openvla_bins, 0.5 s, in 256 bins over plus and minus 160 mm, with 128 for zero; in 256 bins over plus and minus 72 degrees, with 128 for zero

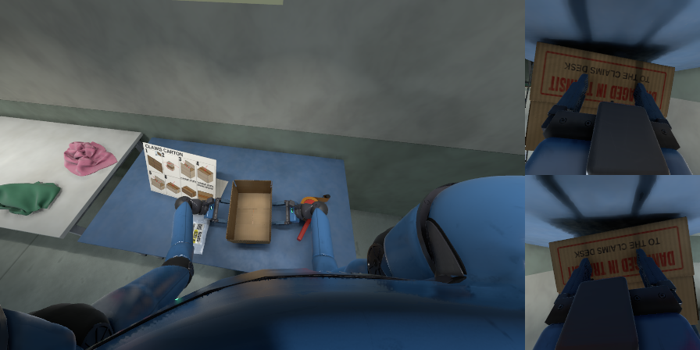R 61 194 880, -84 19 52, -4 91 -41, 83. L -161 188 885, 84 25 48, 4 -91 41, 85. Base. Head -12 56. Camera 931, 0 -56 -83

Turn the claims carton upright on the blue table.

138 147 143 113 133 127 226 121 143 145 113 123 132 231 128 128 128 128 128
